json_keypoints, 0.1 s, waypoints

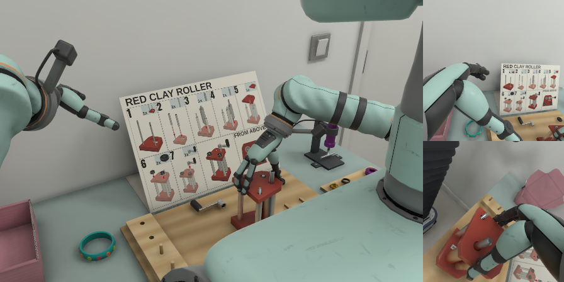R 433 -193 145, -3 0 -100, 0 100 0, 81, tips 13 -12 103, 18 85 106, 3 84 106. L 448 122 380, 12 -80 -59, -99 -15 0, 81, tips 13 23 96, 18 -101 97, 3 -100 99. Base. Camera -91 240 614, 76 -45 -48, -51 -86 0
{"right": {"points": [437.4, -192.9, 264.9, 433.4, -242.9, 144.9, 433.1, -142.3, 145.1], "thumb": [12.6, -12.2, 102.6], "index": [18.1, 84.9, 105.6], "middle": [3.0, 83.6, 105.9]}, "left": {"points": [433.8, 217.7, 450.6, 398.7, 114.4, 379.6, 498.2, 129.4, 379.9], "thumb": [12.5, 23.3, 96.1], "index": [17.9, -101.2, 97.1], "middle": [3.3, -100.5, 98.9]}, "base": [0.0, 0.0, 0.000]}

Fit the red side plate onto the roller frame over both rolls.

{"right": {"points": [436.8, -193.5, 271.6, 433.4, -243.7, 151.6, 433.3, -143.1, 151.6], "thumb": [12.7, -14.3, 100.9], "index": [18.0, 89.6, 104.4], "middle": [3.0, 87.4, 106.0]}, "left": {"points": [435.1, 128.7, 413.2, 393.3, 34.6, 333.7, 493.5, 43.5, 334.0], "thumb": [12.6, 17.9, 98.3], "index": [17.9, -92.4, 101.4], "middle": [3.3, -95.2, 101.0]}, "base": [-0.1, 0.3, 0.000]}
